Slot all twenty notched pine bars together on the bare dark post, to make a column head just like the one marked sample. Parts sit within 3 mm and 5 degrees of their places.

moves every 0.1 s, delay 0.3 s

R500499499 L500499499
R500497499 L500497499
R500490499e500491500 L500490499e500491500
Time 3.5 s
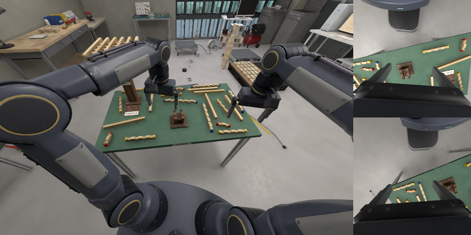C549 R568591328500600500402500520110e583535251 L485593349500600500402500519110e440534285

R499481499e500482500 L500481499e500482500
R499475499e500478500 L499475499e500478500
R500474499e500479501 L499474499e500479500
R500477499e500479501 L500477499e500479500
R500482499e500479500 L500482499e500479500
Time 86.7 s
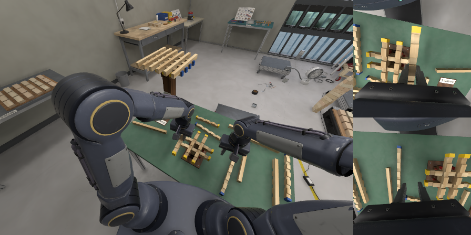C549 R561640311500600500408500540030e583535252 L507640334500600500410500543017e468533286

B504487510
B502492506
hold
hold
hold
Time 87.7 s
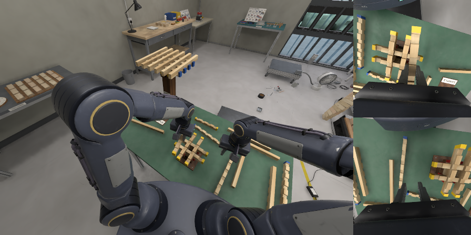C549 R561640311500600500408500540030e582535251 L507640334500600500410500543017e467533287

R541513514500483500500 L543509477500506500500
R546514516500482500500 L547512475500508500500
R544513515501482499500 L543514476500508499500
R538512513501484499500 L533518481500506499500
R528509510500488499500 L521520487500504499500
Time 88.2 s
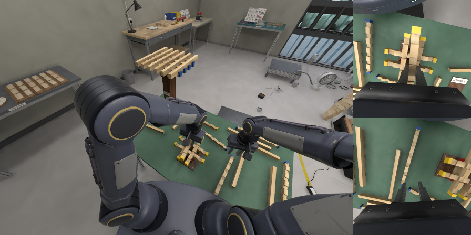C549 R575645315499600500402500522030e584536256 L521643327500600500413500549017e476535286

R515504505500493499500 L509518493
L502513498
L498507499
hold
L499499500
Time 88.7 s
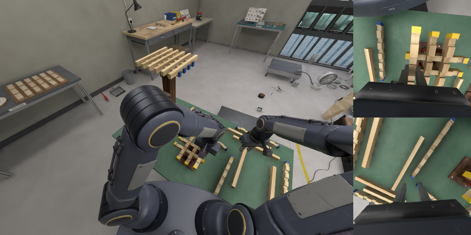C549 R592650322500600500400500497030e589540263 L536653318500600500418500558017e489540286

hold
hold
hold
hold
R498499500 L498499499
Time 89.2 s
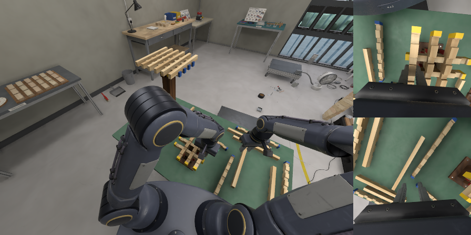C549 R593650322500600500400500497030e589540263 L537655319500600500418500557017e490541287

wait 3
L499504500
L499509501
L499511501
L499510500500499500513
L499506499
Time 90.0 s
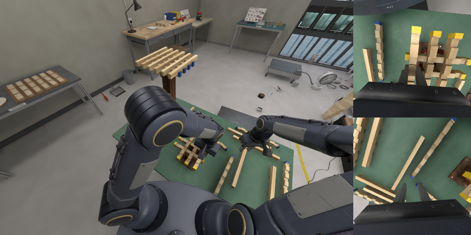C549 R592650322500600500400500497030e589540263 L536656319500600500418500557017e491541287

L499501499500500500500
hold
hold
hold
R494503511500496500500 L499487499
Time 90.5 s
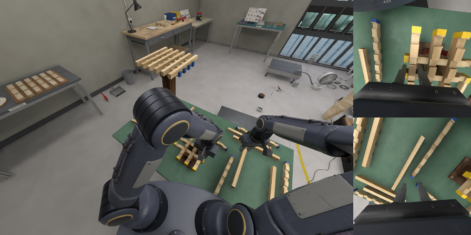C549 R592650322500600500400500497030e589540263 L536660319500600500418500557030e493543289

R488507524500491500500 L495476500500499500500
R482512536500487500500 L479475503500492500500
R478515544500484500500 L461480505500485500500
R477516548501483500500 L451489506500483500500e470486491
R477516549501482500500 L447495506500482500500
R478515547501482500500 L447499506500482500500
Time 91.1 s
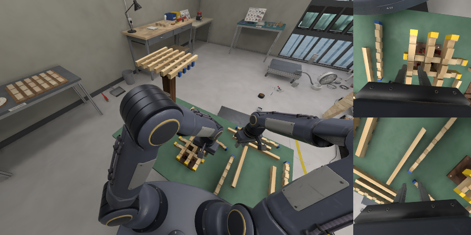C549 R587654334500600499402500483030e589545277 L531651320500600500414500550030e483537286

R478516548501483500500 L447500506500482501500
R478516549501483500500 L446500506500482501500
R478516549501482500500 L446500507500483500500
R477516549501482500500 L446501507500482500500
R477517549500482500500 L446501506500482501500
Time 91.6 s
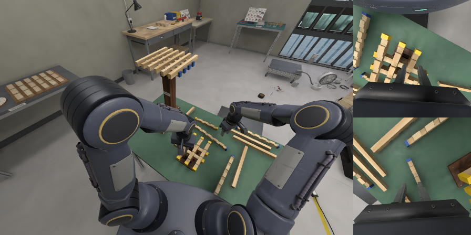C549 R577663358500600500411500454030e587557296 L506649323500600500402500522030e470533283

R478517547501483500500 L447500506500482501500
R480519546501483500500 L446500507500482501500
R483520538501485500500 L447500507500482501500
R488521527501489499500 L449500507501483501500
R494518514501494499500 L455500505501485501500
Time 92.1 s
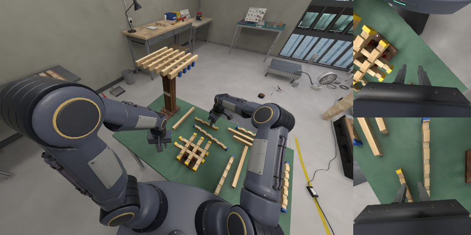C549 R565672384499600499431499428030e579578315 L477650327501600500401501489030e454531281

R498513505501498500500 L465499504500488501500e494501500
R501507500 L481499502
L494499501500498501500
hold
hold
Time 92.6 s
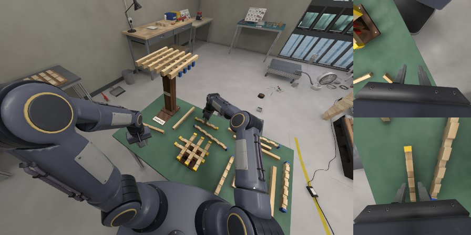C549 R560682397500600500444500417030e571596324 L453650330501600500408501461030e444532280

hold
hold
R501499499 L501499499
L502499498
R501499499
hold
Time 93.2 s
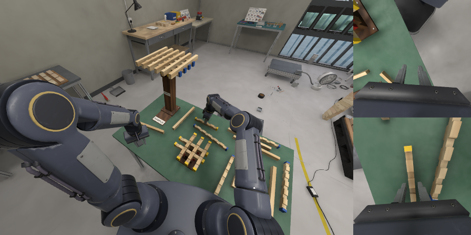C549 R560683397500600500444500417030e571596324 L451650331500600500409500459030e445532280

hold
R501506499
R501513499
R500515499
R500513499
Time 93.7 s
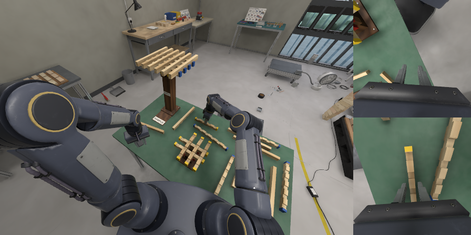C549 R560684397500600500444500417030e571596324 L451650330500600500409500459030e445532280

R500507498 L500499499
hold
hold
R500499499500499500470
hold
